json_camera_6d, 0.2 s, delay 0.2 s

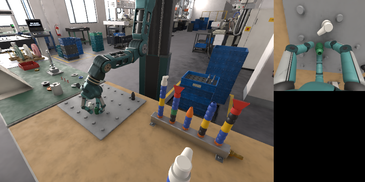R -211 97 638, 1 85 52, 84 -29 46, 35, tips 0 -26 153, 22 13 152, -22 13 153. Base. Camera 438, -1 -85 -52
{"arm": {"position": [-0.211, 0.097, 0.638], "rotation": [-0.542, -0.435, 0.719, 0.840, -0.287, 0.460], "gripper": 0.035, "thumb": [0.000, -0.026, 0.153], "index": [0.022, 0.013, 0.152], "middle": [-0.022, 0.013, 0.153]}, "base": [0.000, 0.000, 0.000]}

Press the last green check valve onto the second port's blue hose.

{"arm": {"position": [-0.211, 0.097, 0.638], "rotation": [-0.542, -0.434, 0.719, 0.840, -0.286, 0.461], "gripper": 0.024, "thumb": [0.000, -0.020, 0.153], "index": [0.018, 0.011, 0.152], "middle": [-0.017, 0.010, 0.153]}, "base": [0.000, 0.000, 0.000]}
